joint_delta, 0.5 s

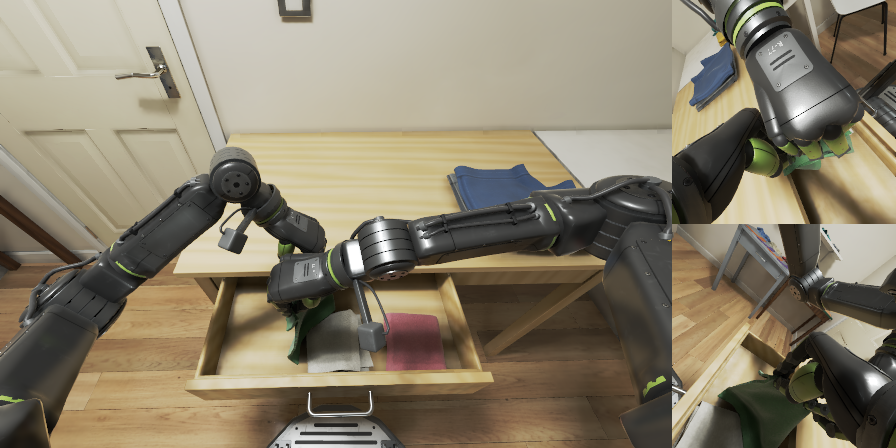R joints 82 29 -99 125 62 -35 14, 305 81 893, 7 22 -97, -2 97 22, 0, tips 14 34 124, 22 46 124, 7 48 125, -13 47 122, -28 49 109. L joints 51 30 -48 111 79 -93 -22, 380 68 892, -8 14 -99, 0 99 14, 0, tips 16 -35 124, 21 -50 126, 2 -48 125, -13 -47 122, -28 -49 109. Torso joints 381. Base. Head 0 49. Camera 101 0 1347, 66 0 -75, 0 -100 0

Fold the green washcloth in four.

R479408505453459445556500t505534484i496482490m499490494r500501500l500500500 L440576540528532540438500t504462481i498522489m503509495l500500500 B500500500 E500500
